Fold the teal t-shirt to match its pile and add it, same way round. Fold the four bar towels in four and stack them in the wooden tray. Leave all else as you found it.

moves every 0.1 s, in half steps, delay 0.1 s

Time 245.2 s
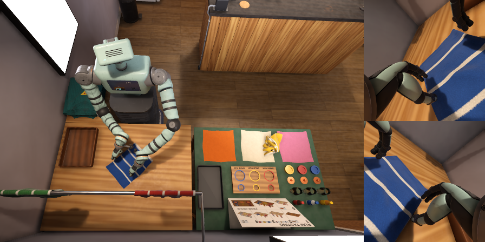C568 R404859323500600499433499426044t512511605i518567605m504568605e373832398 L434860297501600499567500575044t513489605i518432605m503432605e500787358

R500498503500502500500
hold
hold
hold
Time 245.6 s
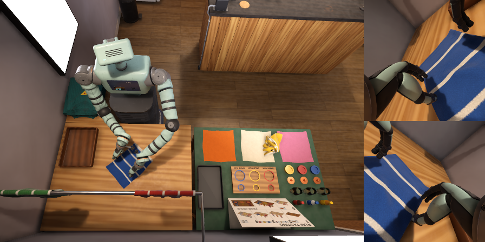C568 R405860324500600500430500429044t512511605i518567605m504568605e375832398 L433861296501600499570500572044t513489605i518432605m503432605e499787358

hold
hold
L498496503
hold
L498496503
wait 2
R500502503 L499500502
R500510503e487498491 L500506503
R499516502e482498487 L500512503
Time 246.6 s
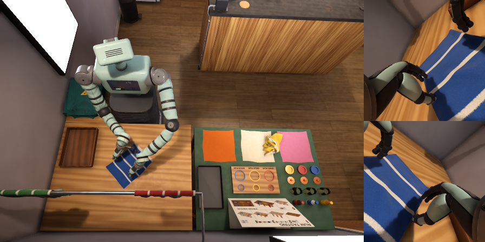C568 R405860324500600500430500429044t512511605i518567605m504568605e375832398 L433861296501600499570500572044t513489605i518432605m503432605e499787358

R496520502e483498490 L499516502
R498522503e487498494 L499518502502500501500
R499522502 L502516501
R500522503501500498500 L500516503
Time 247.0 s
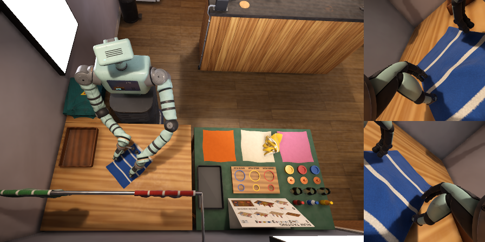C568 R405865324500600500430500429044t512511605i518567605m504568605e371832396 L433865296501600499570500572044t513489605i518432605m503432605e497790359

R499520502 L500516503500500500500
R499516502 L500512503
R499510502 L500508503
R499504502
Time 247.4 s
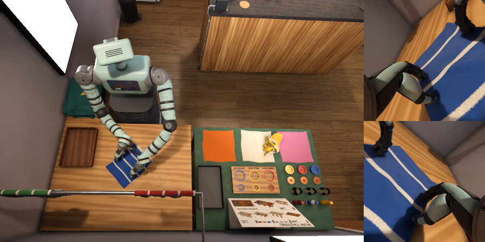C568 R405870324500600500430500429044t512511605i518567605m504568605e371832396 L434870296500600500570500572044t513489605i518432605m503432605e495793360

Rt500499500
Ri499501500
L499500502
hold
Rm500501500 Li499499500
R500502503 Lm501499500
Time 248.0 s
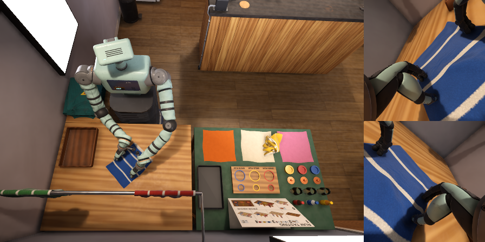C568 R405870324500600500430500429044t512511605i517568605m504568605e370832396 L434870296500600500570500572045t513489605i517432605m503432605e495793360

Rt500501500i500499500m500498500 L500502503t500499500i499500500
R499502502t501506499i500496500 Lt500493500i500505500m500502500
Rt501512498i500492499m500496499 Lt501487498i500509499m500504500
Rt501517497i500489498m500494499 L499502502t501483497i500512498m500506499
Rt501514498i500490499m500494500 Lt501485497i500511498m500507499
Rt500509498i500492499m500495500 Lt500492499i500506499
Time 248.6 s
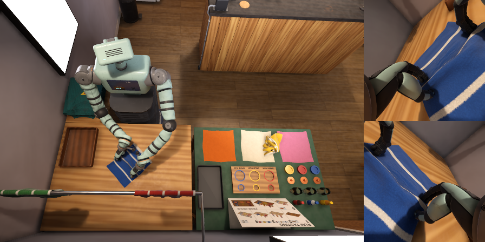C568 R405871324500600500430500429024t513524602i517560604m504563604e370832396 L433870296500600500570500572024t513476603i517441604m504437604e495793360

Rt500504500m500496500 Lt500498500m500504500
Rt500500501i500498500 Lt500502501i500500501m500502501
Ri500499501m500498501 Lt500503501
Rt499497501 Lt500504501i500499501
Rt500499500i500498500m500498500 Lt499506502i500498501m500501501
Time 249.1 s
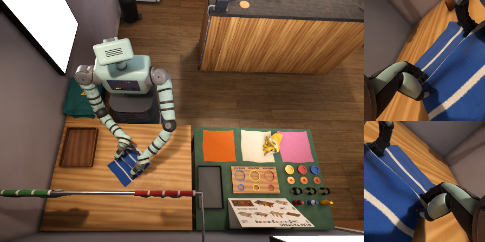C568 R405871324500600500430500429014t514529603i517555604m504558604e370832396 L433870296500600500570500572017t513473603i517445604m504442604e495793360

Rt500503500i500496500m500497500 Lt500501501i500499501m500499501
Rt500502500i500498500m500498500 Lt500494499i500503499m500501500
Rt500500501 Lt501489497i500506498m500503499
Rt499500500i500499500m500499500 Li500506498
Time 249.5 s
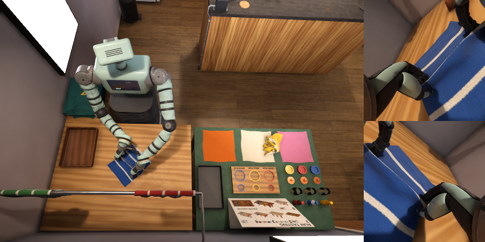C568 R405871324500600500430500429011t514530603i517553604m504555604e370832396 L433870296500600500570500572013t513471603i517447604m504443604e495793360

Rt500504499i500496499m500497500 Lt501491497i500506499m500504500
Rt500505499i500495499 Lt501492498i500506499m500503500
Rt501509497i500493498m500496499 Lt501492498i500507499
Rt501509497i500494498m500496499 Lt501492498i500507498m500503500
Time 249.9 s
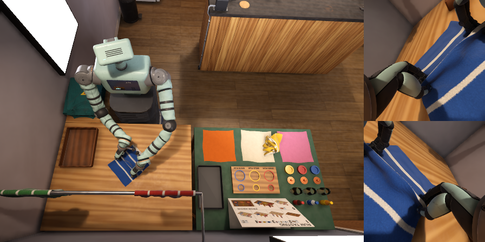C568 R405871324500600500430500429006t514533602i517550604m504552604e370832396 L433870296500600500570500572005t514465601i518449604m504446604e495793360

Ri500494498 Li500507498m500503499
Lt501494498m500503499
Rt500508497i499494498m500497499 Lt501493498i499507498
Ri499493498
Li499508498m500503500
Lt501493497
Rm500497500 Lt501492497i500509497m500504499
L500502503
Rt501509497
Ri500493498 Lm500504499
Rm500497499
Ri500492498
Rt501510497 Lt501491497i499509497
Ri500492497
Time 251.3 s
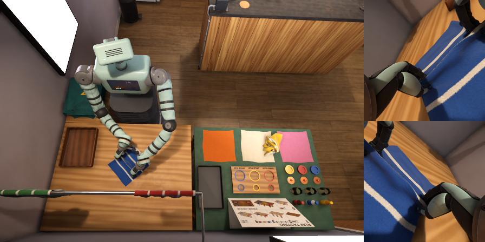C568 R405870324500600500430500429002t514534603i518548605m503549604e370832396 L433870296500600500570500572002t513464602i518451605m503449605e495793360

Ri500491497m500496499
Rt501511496
Ri499491497
hold
Rm500495498
R500500503 L500500503
R500492503 L500494503
R500482503i499490496 L500484503t501490496
R499468502 L500468503m500504498
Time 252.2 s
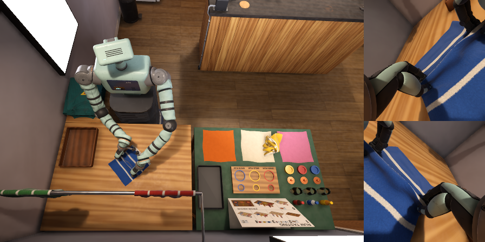C568 R405869324500600500430500429001t514534603i517548605m503548604e371832396 L434869296500600500570500572002t513464602i517451605m503449605e496792359

R499456502e500494490 L499456504i500510496
R499454504e496492485 L499452504e513468492
R499454502e501494488 L499454502e511468491
R499454502497500500500e504494488 L499454502
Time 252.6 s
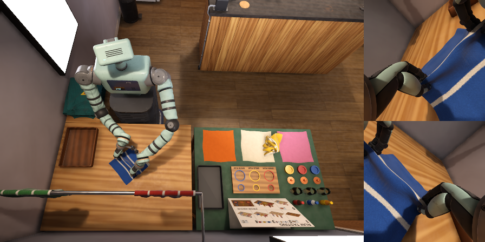C568 R405861324501600500430500429001t513534603i517548605m503548604e371831395 L434861296500600500570500572002t514464602i518451605m503450604e499787358

R499452502e499494487 L499454502497500500500
R498452499496500499500e502492487 L498452499496500499500
R500454497496500499500e502492487 L500452500496500499500
R500454497496500499500e502490484 L498452499496500499500
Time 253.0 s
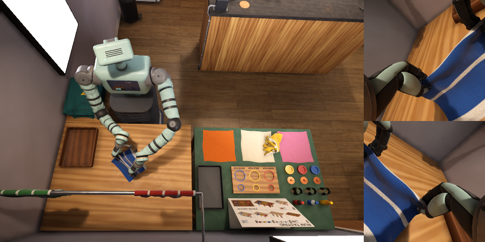C568 R405851323501600497430499429001t513534603i517548605m503548604e371830393 L434851295501600497570501572001t514464602i518451605m503450604e502781357

R498454496496500499500e503492485 L498454496496500499500
R499456494496500499500e506492487 L499456494494500498500
R500458493494500501500e506490485 L500458493494500498500
R500460490493500500500e503488482 L500458490494500501500
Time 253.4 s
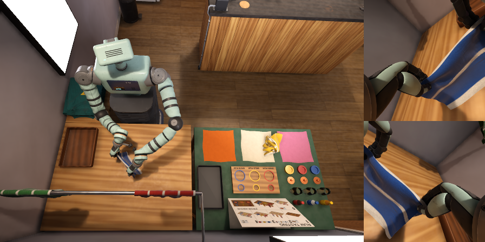C568 R405840321501600493430496429001t513534603i517548605m503548604e373828390 L434840293502600493570504571001t514464602i518451605m503450604e505774356

R502462487493502500500e501486478 L501460488494502501500
R504462483492502501500e503482475 L504462483493502500500
R504462481492500501500e503482475 L505462479493500500500
R505462476493500500500 L505462476492500501500
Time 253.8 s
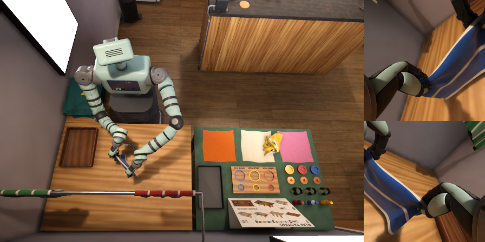C568 R406833318501599488430492429001t513534603i517548605m503548604e373826386 L434833290501599488570508571001t514464602i518451605m503450604e505771356

R506464475493500500500 L505464472492500501500
R507466473492500501500 L508464469493500500500
R505468472492500501500 L506468470493500500500
R505474476494500501500 L506474475494500501500
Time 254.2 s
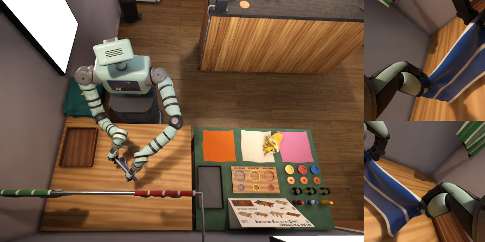C568 R408826311500599483430488430001t514534603i517548605m503548604e375821381 L436826283501599483570512570001t514464602i519451605m503450604e505769356

R504480483496500499500 L504480481494500501500
R503488492 L501488491
R500494500
R498496503
